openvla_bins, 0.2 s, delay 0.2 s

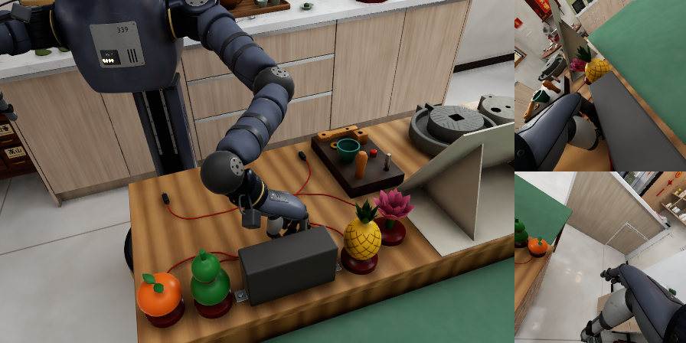R -456 -68 657, 7 77 63, 1 63 -78, 96, tips 15 -12 123, 21 106 124, 4 106 125, -13 107 122, -28 104 102. L 63 144 746, 9 82 57, -95 23 -19, 7, tips 13 -36 124, 21 -57 125, 4 -59 126, -13 -52 122, -27 -53 109. Base. Camera 629, -7 -77 -63

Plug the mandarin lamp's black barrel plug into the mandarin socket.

127 125 130 127 128 128 255 128 128 128 128 128 128 128 128 128 128 128 128 128 128 128 129 130 125 128 128 128 0 128 127 127 128 129 127 128 129 127 128 128 128 128 129 128 128 128 128
